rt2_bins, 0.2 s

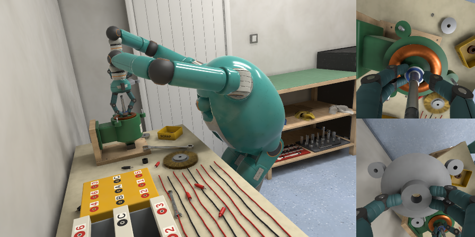R 511 -239 1110, 0 -1 -100, -88 48 0, 38, tips 0 -28 130, 12 28 131, -12 27 131. L 536 8 996, 2 0 -100, -97 -22 -2, 23, tips 0 20 144, 12 -19 146, -12 -21 146. Base. Camera 578 1176 1282, -23 -93 -29, -96 27 -12

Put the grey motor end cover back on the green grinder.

0 128 128 128 128 128 128 207 128 128 128 128 128 128 128 128 128 128 128 123 128 125 77 240 128 128 128 128 128 128 128 128 128 128 128 128
